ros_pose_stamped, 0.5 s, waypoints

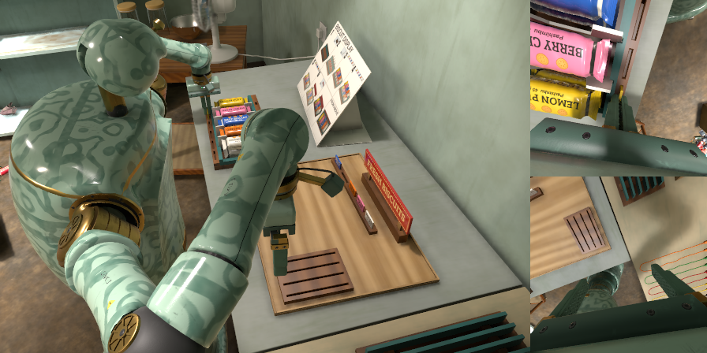R 370 -245 314, 0 0 -100, 0 -100 0, 110. L 196 596 54, 1 0 -100, -99 -12 -1, 3. Base. Camera 335 -679 838, 4 75 -66, 100 -8 -3
right_pose: {position: {x: 0.3697, y: -0.2446, z: 0.3140}, orientation: {x: -1.000, y: 0.000, z: 0.001, w: 0.000}}
right_gripper: {position: 0.1100}
left_pose: {position: {x: 0.1956, y: 0.5960, z: 0.0539}, orientation: {x: -0.748, y: 0.663, z: -0.003, w: 0.002}}
left_gripper: {position: 0.0028}
base: {forward: 0.0000, left: 0.0000, turn_left: 0.000}

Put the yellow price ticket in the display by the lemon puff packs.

right_pose: {position: {x: 0.3702, y: -0.2440, z: 0.3140}, orientation: {x: -1.000, y: 0.000, z: 0.000, w: 0.000}}
left_pose: {position: {x: 0.1959, y: 0.5961, z: 0.0535}, orientation: {x: -0.749, y: 0.663, z: -0.002, w: 0.003}}
left_gripper: {position: 0.0178}
